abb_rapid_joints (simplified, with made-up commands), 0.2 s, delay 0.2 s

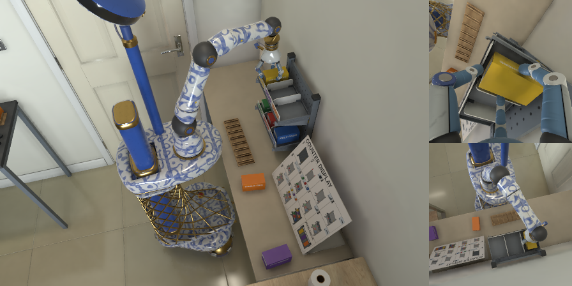R joints -13 19 2 80 -2 80 22, 519 118 1180, 2 -1 -100, 99 -10 3, 71, tips 0 -42 146, 38 22 146, -38 22 146. Torso joints 577. Base. Camera -13 -980 2217, 12 60 -79, 95 -29 -8
MoveAbsJ [-13.1,18.8,2.5,79.8,-1.8,80.2,21.6], v10, fine, tool0;
g_MoveTo 70.5;
Set_thumb [0.0,-42.0,145.7];
Set_index [37.8,22.4,146.4];
Set_middle [-37.7,22.3,146.2];
Set_torso [577.0];
Set_base [0.0,0.0,0.0];

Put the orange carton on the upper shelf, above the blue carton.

MoveAbsJ [-13.2,17.7,2.5,77.2,-1.8,83.9,21.7], v100, fine, tool0;
g_MoveTo 78.4;
Set_thumb [0.0,-47.7,146.3];
Set_index [41.8,23.9,146.4];
Set_middle [-41.8,23.9,146.2];
Set_base [-0.1,0.0,0.0];
